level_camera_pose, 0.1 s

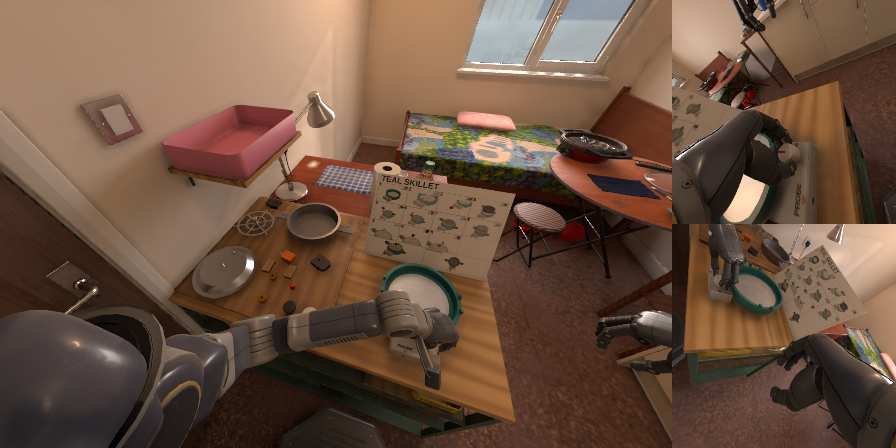R 566 493 143, 0 100 0, -54 -1 84, 34, tips 15 23 124, 24 71 125, 6 72 125, -10 41 66, -21 39 60. L 238 603 190, 7 100 -1, -98 7 -20, 24, tips 15 -26 124, 24 -65 125, 6 -65 125, -10 -43 56, -22 -42 51. Base. Camera 676, 0 69 72, 100 0 0
R641623286500600500446499584034t500500500i500500500m500500500r500500500l500500500 L559651297507600499402507480024t500500500i500500500m500500500r500500500l500500500 B500500500

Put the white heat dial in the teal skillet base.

L559652298507600499402507480009t501485496i499507498m501507498l501501501
